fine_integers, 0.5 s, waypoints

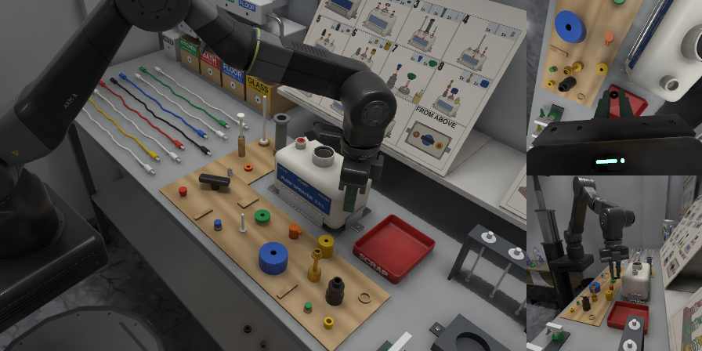R 526 -461 916, 0 0 -100, 89 46 0, 15. Base. Camera -50 -762 1510, 56 52 -65, 69 -73 1
52614,-46075,91609,16255,26855,-28,1456,0,0,0

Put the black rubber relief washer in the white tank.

60095,-40524,96036,16255,26865,15,928,-3,1,0
